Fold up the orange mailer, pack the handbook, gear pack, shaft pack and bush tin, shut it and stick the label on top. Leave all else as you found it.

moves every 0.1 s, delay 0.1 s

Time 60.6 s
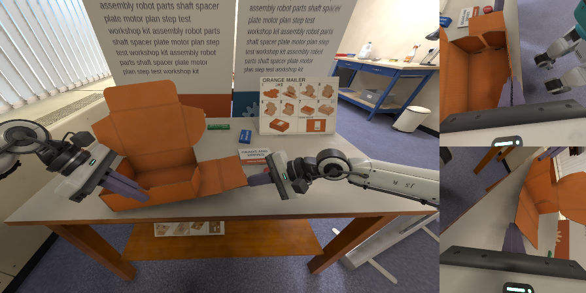C536 R516602335427561529464429561000e628551274 L447592314558581508513500401003e375555244 E485536

R489492501499498497500 L505512500499501505500
R489491502500498497500e491503514 L504512500499501504500
R487486503502496496500 L503508500499501502500
R485481503505492494500
R484479504507491492500
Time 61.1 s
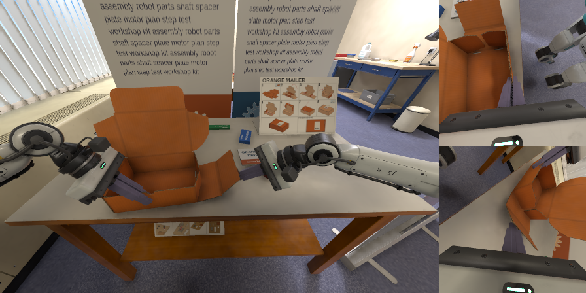C536 R509595336429566525456431557000e623554282 L448597315550586509514502401003e376555247 E485536

R483479504507490492500
R483482504507489493500
R484486504507489494500 L501505497
R485489504507489493500
R486490503507489493500
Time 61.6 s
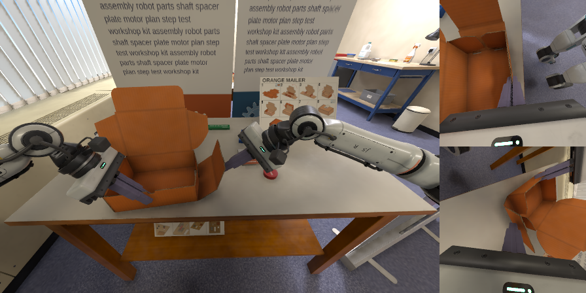C536 R501585338435573521436433537000e613555294 L448597315550586509515502401003e376555246 E485536

R486490503506489493500
R486491503506488493540
R487494503507488492540
R490497503507488491540
R491499503506488490540
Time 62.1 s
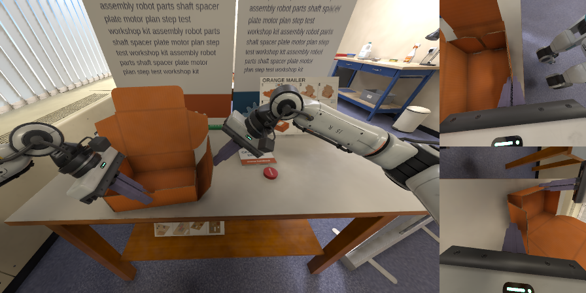C536 R494581339442580516421440513004e601553304 L448597315550586509515502401003e376555246 E485536

R491499503506488490540
R491498503507488490500
R491498502507489490511
R487500500506494489500
R484501499506499488500
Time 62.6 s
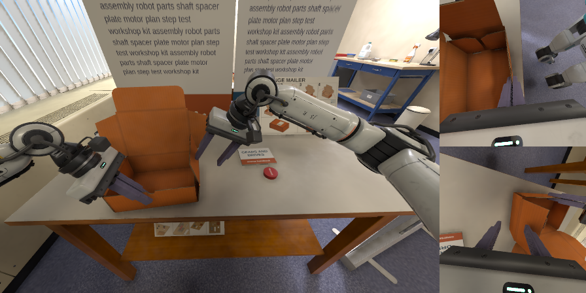C536 R489580341456588515410457488065e588548312 L448597315550586509514502401003e376555246 E485536

R483501498506501487500
R484501498506502487500
R485503499507502489500
R486506501508501491500
R488508501508501491500
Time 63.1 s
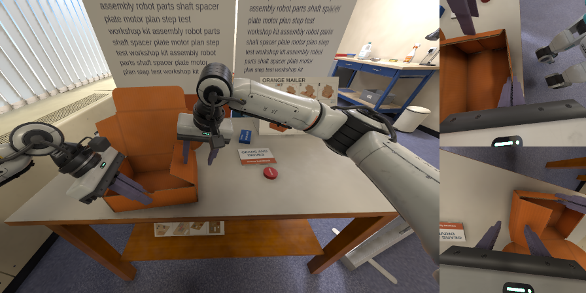C536 R481581340478594528403482486065e569540317 L448597315550586508514502401003e376555247 E485536

R489509502508501491497
R492513504510501494500
R495517507512500497500
R498519508512500497500
R499519508513501498486
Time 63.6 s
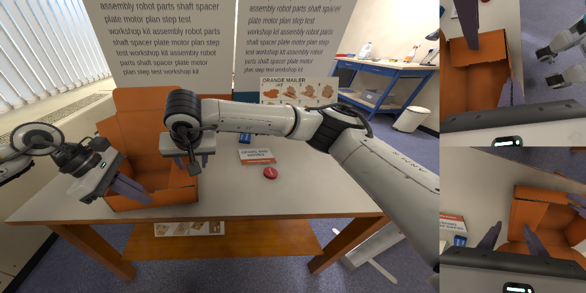C536 R476587342490588546401497485062e557538318 L448597315550586508514502401003e377555247 E485536

R499518510513501500500
R501516512513500501500
R501515512513500501500
R500515513513501501481
R501514517515501502500
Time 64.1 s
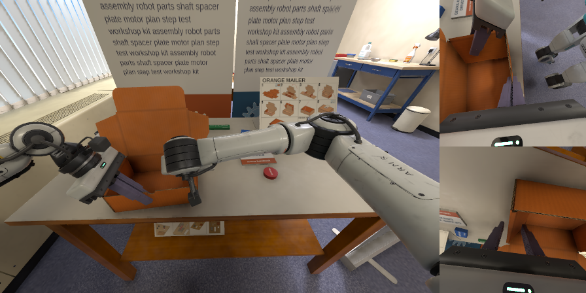C536 R475595347490574567401500485038e556542318 L448597315550586508514502401003e377555247 E485536

R502511519515500502500
R505508513509500501500
R508507506
hold
R507505504500501498470
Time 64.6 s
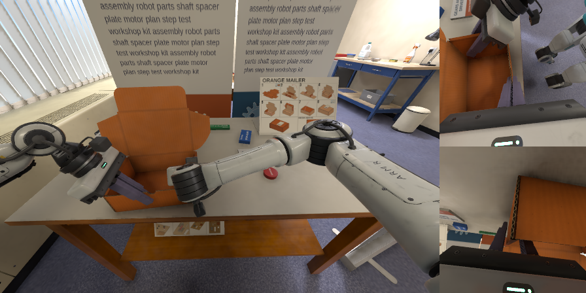C536 R476599352486560579401498484030e556546318 L449597315550586508513502401003e377555247 E485536

hold
R506504503499502498500
hold
hold
hold
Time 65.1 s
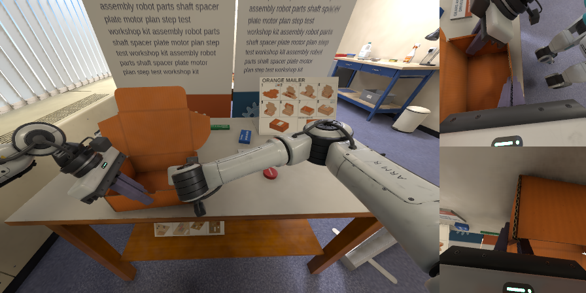C536 R476598353488560579401498486014e557546318 L448597315550586508513502401003e377555247 E485536

hold
hold
hold
R500510502
R500515502
R500519502
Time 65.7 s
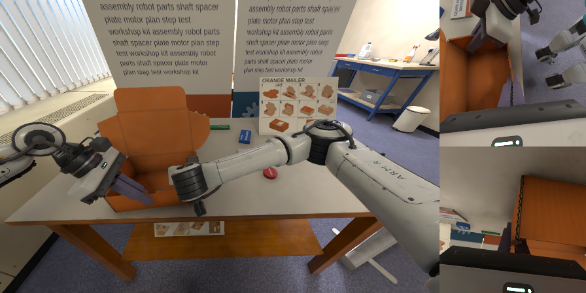C536 R477598353489560579401500486009e556546318 L448597315550586508514502401003e376555247 E485536

R500523502
R500528502
R500530502499499500510
R500529502499499500508
hold
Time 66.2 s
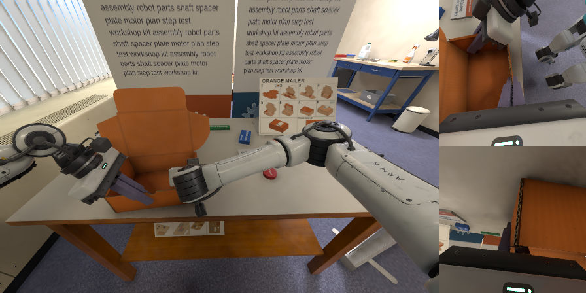C536 R477600354488560579401500485009e556547319 L448597315550586508514502401003e376556248 E485536

hold
hold
hold
hold
hold
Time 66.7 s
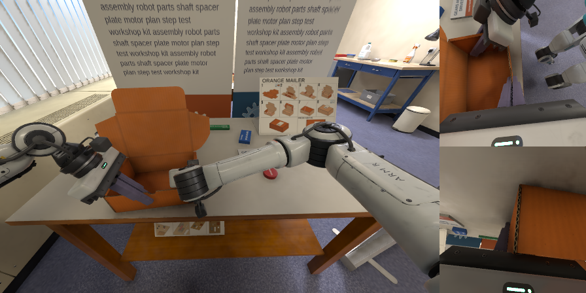C536 R476603352487564576401499484018e557548318 L448597315550586508514501401003e376555247 E485536

R503495503503502499518 L498505499498501501540
R504478500501502499500 L498505499498501501540
R501469493496501499500 L498505499499501501540
R501475485488500498500 L498505499499501501540
R501480482484500498500 L500502500500501500527
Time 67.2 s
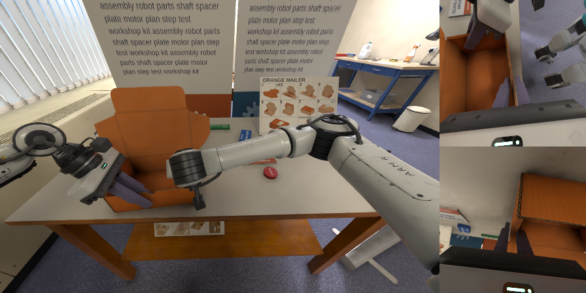C536 R477594349490570571401500486026e557543318 L448598314550587507513500401028e377555247 E485536

R502480482484500498500 L499498499
R502480484484500498500 L491483497
R502480486483500498500 L483468494
R502480487482500498500 L480461493499499500500
R502481489484500498500 L480462490
